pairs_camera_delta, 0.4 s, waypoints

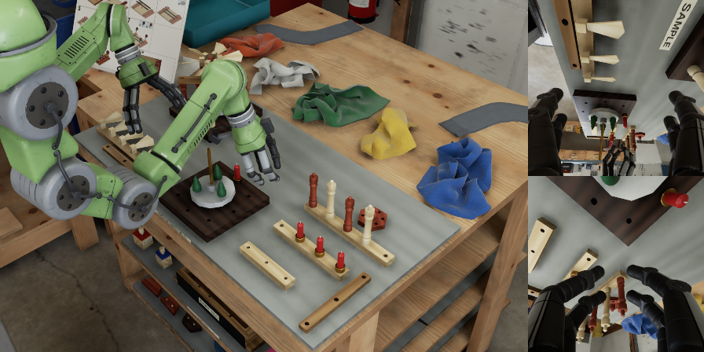R 10 -10 1395, 35 73 58, 8 -65 76, 27, tips 18 -21 147, 18 22 147, -18 21 147, -18 -21 146. L -265 -151 1556, 39 87 29, 67 -49 56, 126, tips 18 74 147, 18 -74 147, -18 -74 147, -18 74 147. Base. Camera 1885, -2 -77 -64

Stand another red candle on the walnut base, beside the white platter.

R: position x=+73 y=+82 z=-70 rotation rx=-1.4 ry=+22.9 rz=+13.0 grip=+1 thumb thumb_x=+0 thumb_y=-1 thumb_z=+0 index index_x=+0 index_y=+0 index_z=+0 middle middle_x=+0 middle_y=+0 middle_z=+0 ring ring_x=+0 ring_y=+0 ring_z=+0 | L: position x=+0 y=+0 z=+0 thumb thumb_x=+0 thumb_y=+0 thumb_z=+0 ring ring_x=+0 ring_y=+0 ring_z=+0 | base forward=+0 left=+0 turn_left=+0.0
